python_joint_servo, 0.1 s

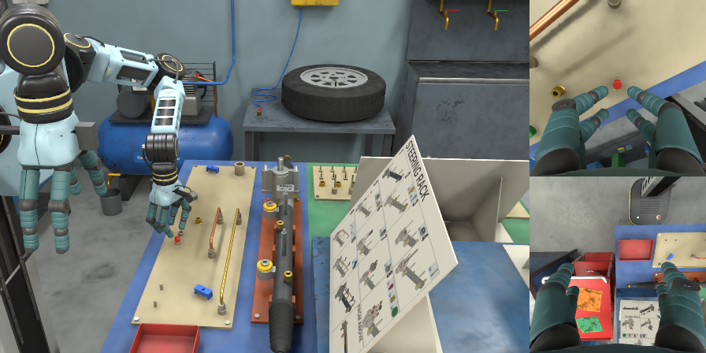R joints 29 121 -4 123 -52 97 116, 308 -362 411, 0 0 -100, 0 100 0, 112, tips 19 -66 131, 19 66 131, -19 66 131, -19 -66 131. L joints 62 52 -101 130 -125 77 -36, 291 146 46, 0 0 -100, -50 -87 0, 24, tips 18 20 131, 19 -20 131, -19 -21 131, -19 21 131. Torso joints 864. Base. Camera 594 -893 757, -5 88 -47, 100 6 0
right.servo_j([0.512, 2.103, -0.074, 2.146, -0.911, 1.693, 2.028])
right.gripper.move(0.112)
right.move_thumb(0.019, -0.066, 0.131)
right.move_index(0.019, 0.066, 0.131)
right.move_middle(-0.019, 0.066, 0.131)
right.move_ring(-0.019, -0.066, 0.131)
left.servo_j([1.078, 0.910, -1.759, 2.271, -2.189, 1.349, -0.630])
left.gripper.move(0.024)
left.move_thumb(0.018, 0.020, 0.131)
left.move_index(0.019, -0.020, 0.131)
left.move_middle(-0.019, -0.021, 0.131)
left.move_ring(-0.019, 0.021, 0.131)
torso.move(0.864)
base.move(0.000, 0.000, 0.000)

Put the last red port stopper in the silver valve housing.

left.servo_j([1.048, 0.897, -1.780, 2.231, -2.236, 1.315, -0.633])
left.move_thumb(0.018, 0.021, 0.131)
left.move_middle(-0.019, -0.020, 0.131)
left.move_ring(-0.019, 0.020, 0.131)
